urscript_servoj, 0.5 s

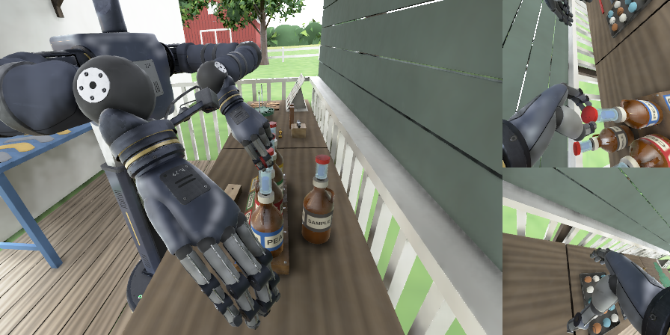R joints 91 65 -90 85 66 -62 44, 631 -441 347, 0 0 -100, 95 -30 0, 96, tips 15 -26 115, 21 120 115, 4 120 116, -13 121 113, -28 116 93. L joints 90 -1 -94 85 47 -71 37, 568 -138 330, 34 30 -89, -66 75 0, 30, tips 15 -24 124, 24 -69 125, 6 -70 125, -10 -43 56, -22 -41 51. Torso joints 784. Base. Camera 752 -597 583, -37 80 -48, 92 39 -6
servoj([1.5875, 1.1297, -1.5708, 1.4916, 1.1445, -1.0899, 0.7735]) # right
rq_move(0) # right
set_thumb([0.015, -0.026, 0.115]) # right
set_index([0.021, 0.120, 0.115]) # right
set_middle([0.004, 0.120, 0.116]) # right
set_ring([-0.013, 0.121, 0.113]) # right
set_little([-0.028, 0.116, 0.093]) # right
servoj([1.5719, -0.0177, -1.6452, 1.4771, 0.8244, -1.2467, 0.6434]) # left
rq_move(175) # left
set_thumb([0.015, -0.024, 0.124]) # left
set_index([0.024, -0.069, 0.125]) # left
set_middle([0.006, -0.070, 0.125]) # left
set_ring([-0.010, -0.043, 0.056]) # left
set_little([-0.022, -0.041, 0.051]) # left
set_torso([0.784])
set_base([0.000, 0.000, 0.0000])

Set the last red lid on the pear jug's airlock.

set_little([-0.028, 0.117, 0.093]) # right
servoj([1.5530, -0.0260, -1.6579, 1.4821, 0.8009, -1.2475, 0.6652]) # left
rq_move(215) # left
set_thumb([0.017, -0.048, 0.118]) # left
set_index([0.023, -0.057, 0.122]) # left
set_middle([0.006, -0.059, 0.122]) # left
set_little([-0.021, -0.041, 0.051]) # left
set_base([0.000, 0.000, -0.0004])
